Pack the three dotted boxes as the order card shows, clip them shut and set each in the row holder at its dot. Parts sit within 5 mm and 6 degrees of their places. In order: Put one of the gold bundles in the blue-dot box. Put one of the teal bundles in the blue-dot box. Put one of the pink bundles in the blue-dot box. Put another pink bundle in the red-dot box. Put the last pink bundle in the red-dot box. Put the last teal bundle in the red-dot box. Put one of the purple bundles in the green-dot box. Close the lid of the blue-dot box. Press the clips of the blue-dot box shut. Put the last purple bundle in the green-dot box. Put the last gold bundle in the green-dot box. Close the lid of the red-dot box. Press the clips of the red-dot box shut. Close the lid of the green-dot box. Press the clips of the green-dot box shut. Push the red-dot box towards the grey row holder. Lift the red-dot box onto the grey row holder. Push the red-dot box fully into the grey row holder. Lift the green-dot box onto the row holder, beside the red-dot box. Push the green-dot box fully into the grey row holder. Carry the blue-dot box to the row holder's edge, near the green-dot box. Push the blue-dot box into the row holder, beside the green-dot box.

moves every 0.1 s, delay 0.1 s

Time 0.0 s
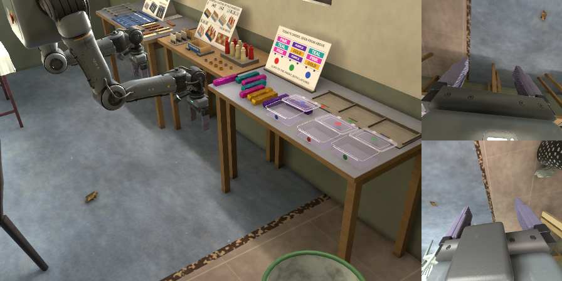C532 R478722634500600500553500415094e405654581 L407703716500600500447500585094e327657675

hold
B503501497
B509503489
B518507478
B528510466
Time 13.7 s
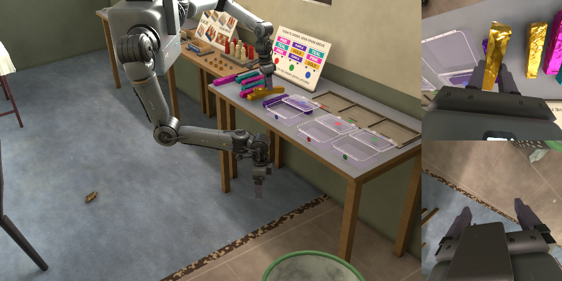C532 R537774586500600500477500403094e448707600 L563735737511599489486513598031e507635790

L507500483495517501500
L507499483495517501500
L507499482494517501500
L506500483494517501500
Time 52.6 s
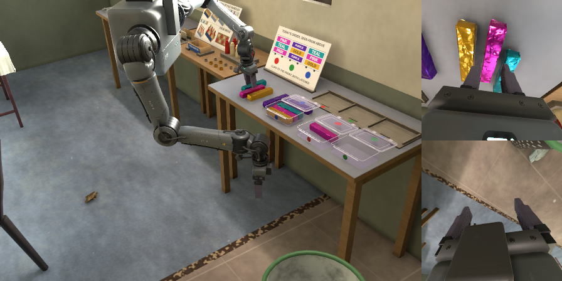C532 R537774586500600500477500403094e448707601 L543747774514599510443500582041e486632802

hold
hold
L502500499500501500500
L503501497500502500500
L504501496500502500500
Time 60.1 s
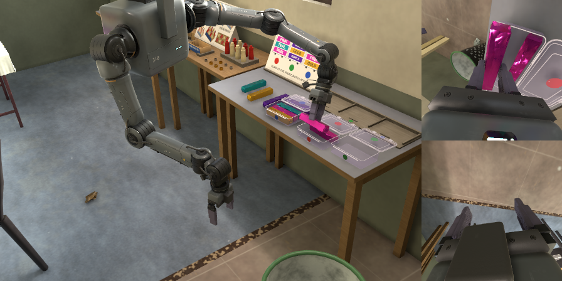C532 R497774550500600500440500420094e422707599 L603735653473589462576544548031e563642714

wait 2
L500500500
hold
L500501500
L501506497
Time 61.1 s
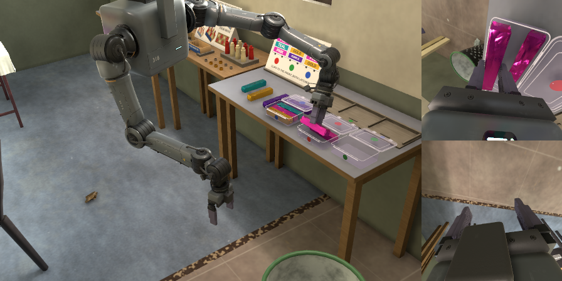C532 R497774550500600500440500420094e422707599 L604740651472588462576544547031e562645706

L499521499
L499516499
L500511500500500500510
L500506500500500500505
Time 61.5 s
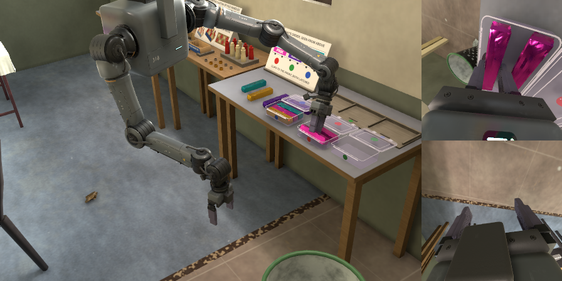C532 R497774550500600500440500420094e422707599 L603750650472588462576544547031e560651700

hold
hold
hold
hold
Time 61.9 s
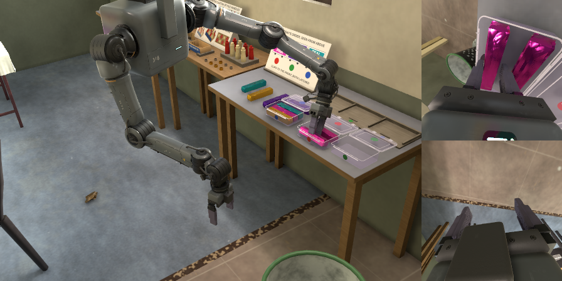C532 R497774550500600500440500420094e422707599 L603751650472588463576544547036e560652698

hold
hold
L499496499
L498493499500500499500
L495494497
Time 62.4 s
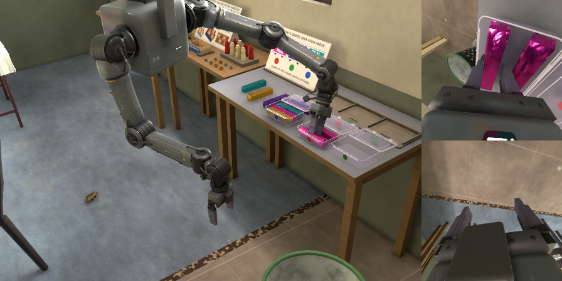C532 R497774550500600500440500420094e422707599 L603751649472588463576544547036e560651699

L493497495
L494497496
L497494499
L499489503
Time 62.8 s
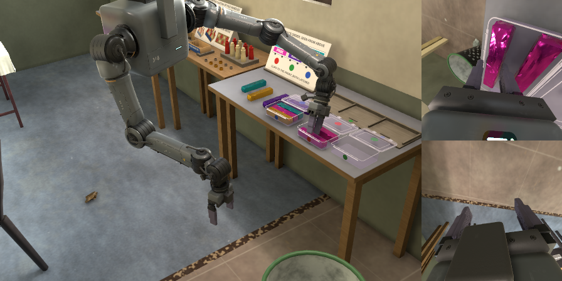C532 R497774550500600500440500420094e422707599 L601749648473589463577544547036e561650705

L497484507500499500505
L493480517500498500500
L489479528501497501500
L486486535503492501500
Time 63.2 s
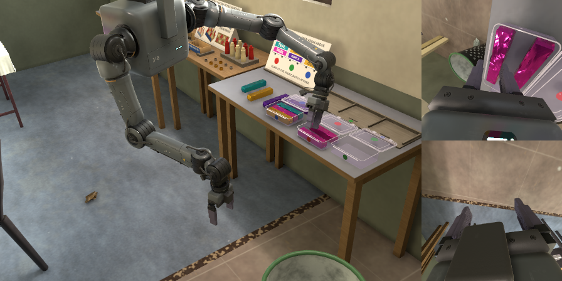C532 R497774550500600500440500420094e422707599 L599742651474589462576543549036e561647715

L484495537505487501500
L482500542505485501500e484492550
L481501546505485501500e480489549
L480501548505485501500e478488546
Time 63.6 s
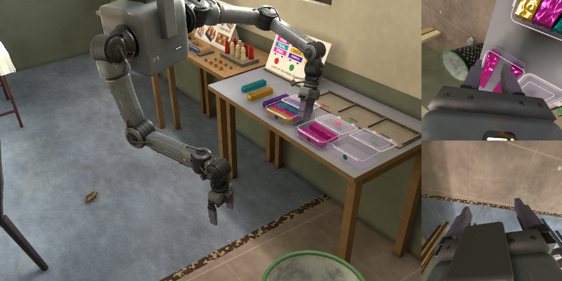C532 R497774550500600500440500420094e422707599 L593738668479591464566540563041e557643738

L480501548505485501500e478486541
L479501548505486501500
L479501549506486501500
L480501549506485501500
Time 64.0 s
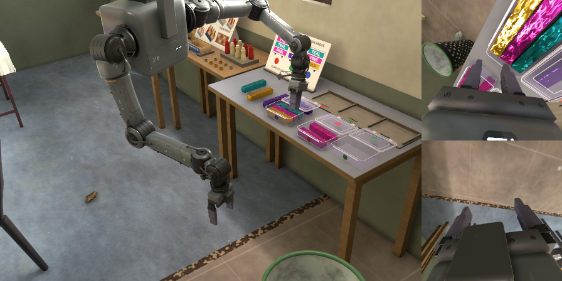C532 R497774550500600500440500420094e422707599 L585739690486594468549535580041e547637757

L480501549505485501500
L480501548505486501500
L480501548505486501500
L480501548505486501500
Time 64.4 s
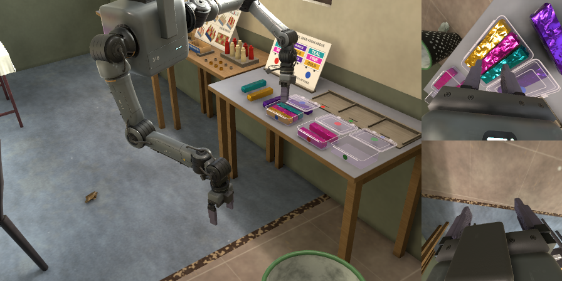C532 R497774550500600500440500420094e422707599 L577739712492596473530528591041e537629770

L480501549506485501500
L479501549506485501500
L479501549505486501500
L479501549505486501500e476485512
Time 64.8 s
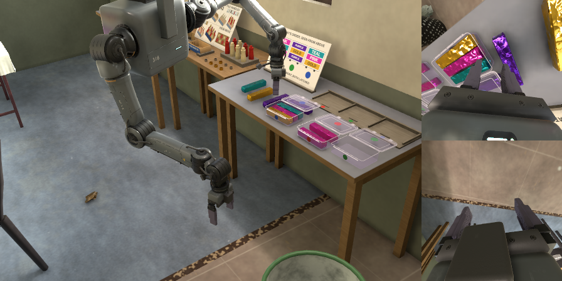C532 R497774550500600500440500420094e422707599 L569740734497598480508520598041e526620778

L480500549505485501500
L480500548505485500500
L479501549506486501500
L479501549506486501500
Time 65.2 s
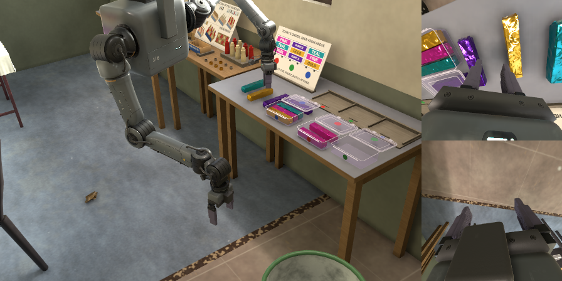C532 R497774550500600500440500420094e422707599 L561740756500599487486512598041e517613783

L480500548506485501500
L481500544506485501500
L483502539505485501500
L486509533504487500500
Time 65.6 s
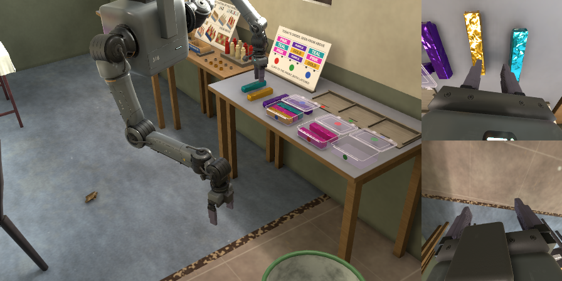C532 R497774550500600500440500420094e422707599 L553740777500600496464503593041e511608785

L488515527502490500500
L491517517501493500500
L495516509501495500500
L498510503500497500500e501508501
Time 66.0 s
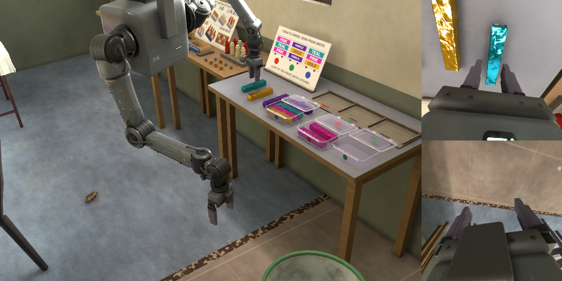C532 R497774550500600500440500420094e422707599 L548746789500600500449500586041e511610785

hold
hold
hold
hold
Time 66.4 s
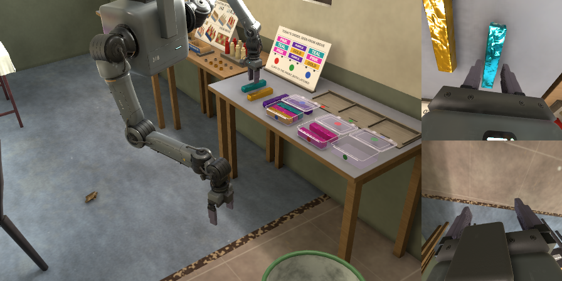C532 R497774550500600500440500420094e422707599 L548748790500600500447500585041e511612785

L500500500
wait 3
L500504499
L500508499500499500500
L500510499
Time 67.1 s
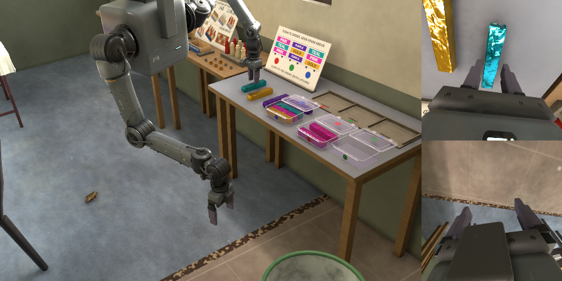C532 R497774550500600500440500420094e422707599 L548749790500600500447500585041e512613785

L500509500500499500500
L500505500
hold
hold
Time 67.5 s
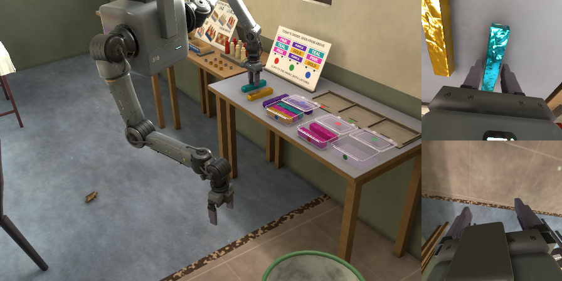C532 R497774550500600500440500420094e422707599 L548752789500600500446500584041e514615784

L500500500500499500487
hold
hold
hold
hold
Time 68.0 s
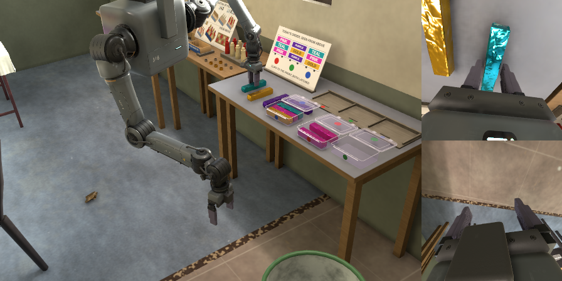C532 R497774550500600500440500420094e422707599 L548752790500600500445500584033e514615784

hold
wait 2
L500492500
L500482499
L501469498
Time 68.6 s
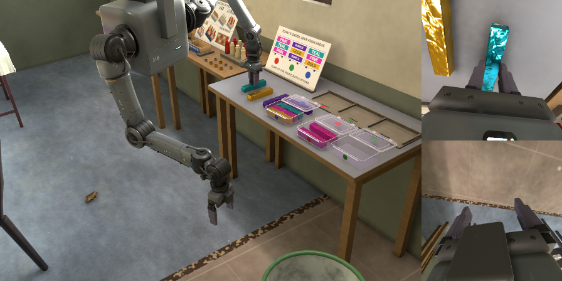C532 R497774550500600500440500420094e422707599 L548751789500600500445500584031e513614785

L503460495500501500500
L507467486500505500500
L512480476500509500500
L518491464500513500500
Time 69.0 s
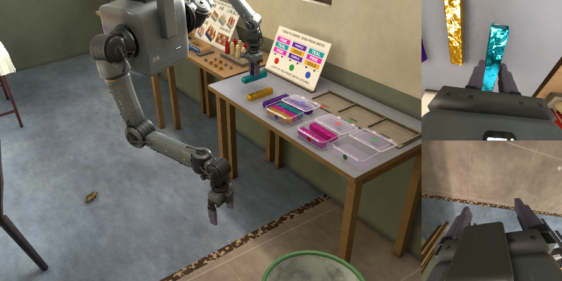C532 R497774551500600500440500420094e422707599 L549737787500600500448500585031e505605786

L521497458500515500500
L522499454500516500500
L522499453500516500500
L522500454500516500500
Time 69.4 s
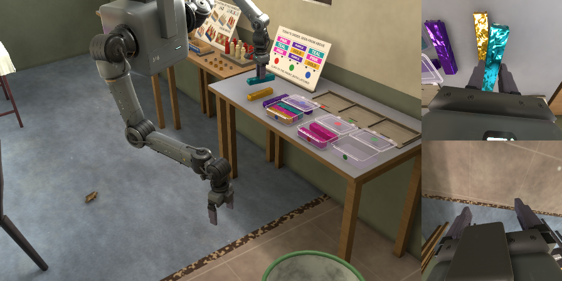C532 R497774550500600500440500420094e422707599 L557734769501600500468500595031e511607784

L523500454500516500500
L523500454500516500500
L522500454500516501500
L523500454500516500500
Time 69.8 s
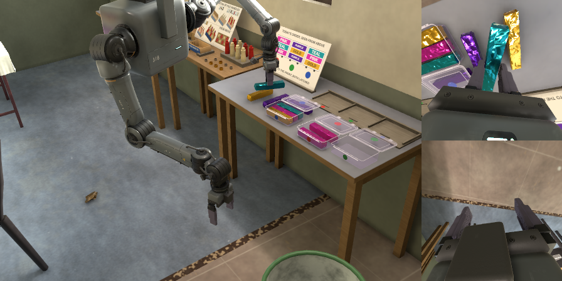C532 R497774550500600500440500420094e422707599 L566734748501600500492500600031e521614780

L523499453500516500500
L523499454500516500500
L523499454500516500500
L523500454500516500500
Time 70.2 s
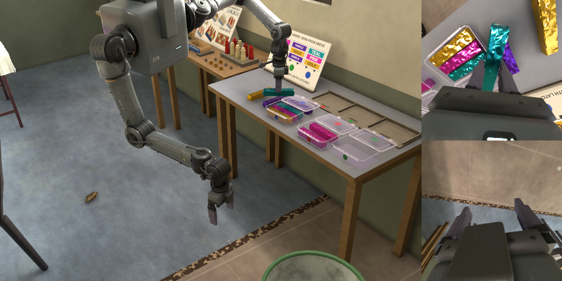C532 R497774550500600500440500420094e422707599 L575734727500600500516500599031e533625773

L522500453500516500500
L522500454500516500500
L522499454500515500500e526518467
L522499454500515500500e526515463
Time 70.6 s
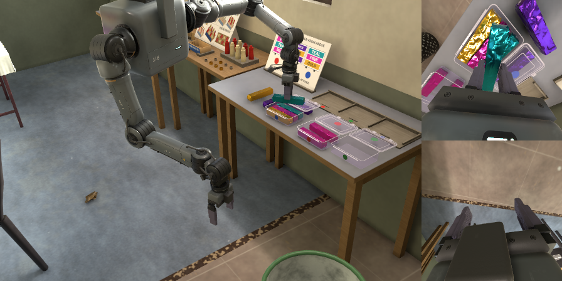C532 R497774550500600500440500420094e422707599 L584734706500600500540500592031e545636760

L523499454500516499500e524512462
L523500454500516499500
L523500453500516500500
L522500454500516500500e520503453
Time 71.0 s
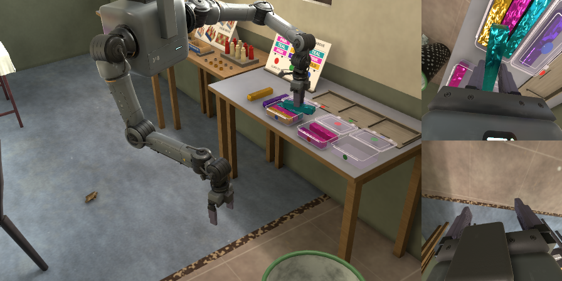C532 R497774550500600500440500420094e422707599 L593734685500600500561500579031e555641743

L522499454500516499500e518498452
L522498456500515499500
L520499460500514500500
L515500469500511500500
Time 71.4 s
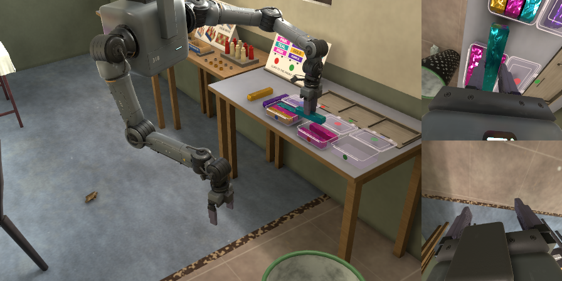C532 R497774550500600500440500420094e422707599 L602733665500600500578500563031e562642721

L510500479500507500500
L505500490500503499500
hold
hold
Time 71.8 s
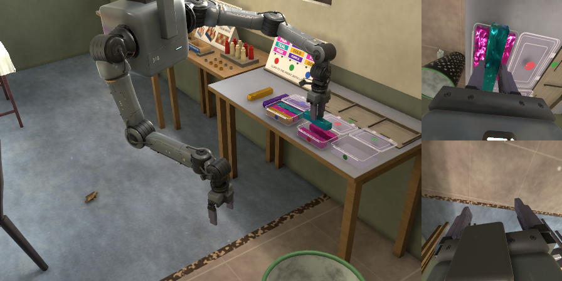C532 R497774550500600500440500420094e422707599 L606733655500600500585500553031e563643709

hold
L502506498
L503513496499500501500
L503521495
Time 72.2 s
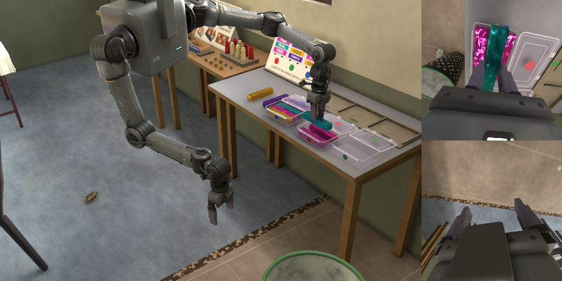C532 R497774550500600500440500420094e422707599 L606734654501600500585499553031e563643708

L504525495
L502525497
L501520499
L500515500
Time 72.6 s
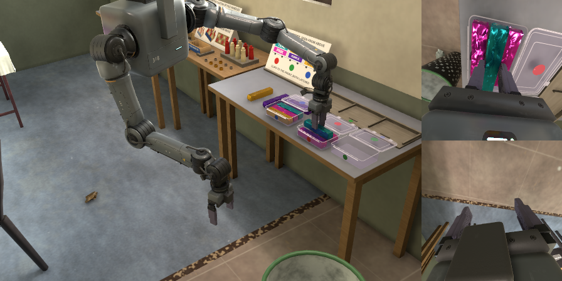C532 R497774550500600500440500420094e422707599 L608745652499600499585501553031e561648702

L501511500500499500510
L500506500500499500505
L500501500
hold
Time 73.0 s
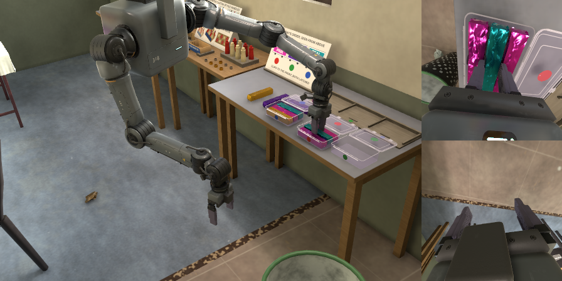C532 R497774550500600500440500420094e422707599 L608750652499600499584501554031e560651699

hold
hold
hold
hold
L500493500
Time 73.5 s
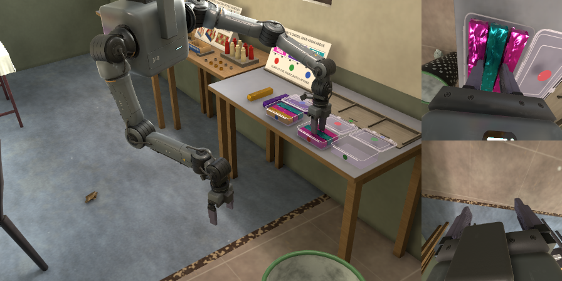C532 R497774550500600500440500420094e422707599 L608750653500600499584501554036e560651700

L499484502501501500500
L495475509
L490471517500499500505
L489480522500493499500e500488537
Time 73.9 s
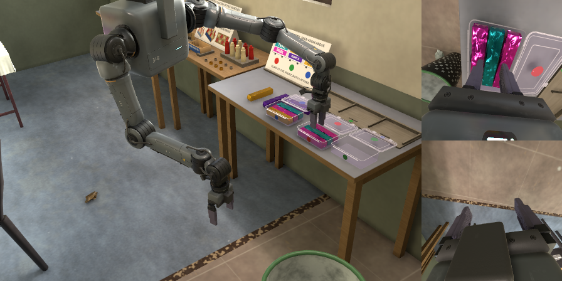C532 R497774550500600500440500420094e422707599 L606741655500600500585500553036e561648704

L489492523500488499500
L488499525500485498500
L486501530500483498500
L485501533499483498500
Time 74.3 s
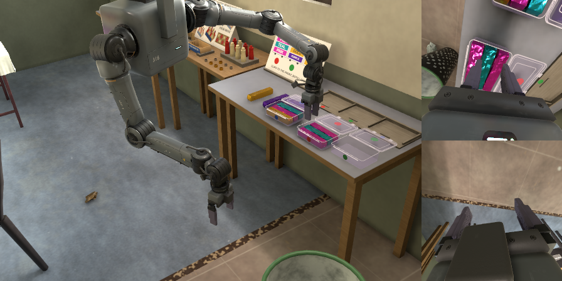C532 R497774550500600500440500420094e422707599 L601738666503600500573498568041e561645720

L485501534499483498500
L486501533499483498500
L486502533499483499500
L486502534500483498500
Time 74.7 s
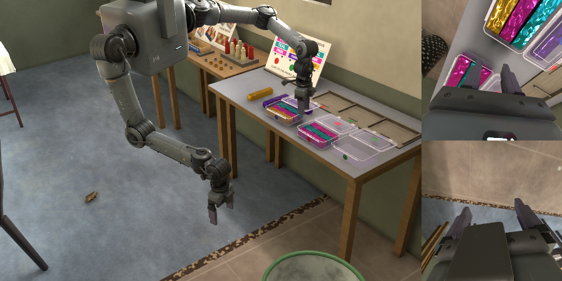C532 R497774550500600500440500420094e422707599 L596738681506600500553497585041e557644738

L486501533500483498500
L485501533499483498500
L486501533499483498500
L485501534500483498500
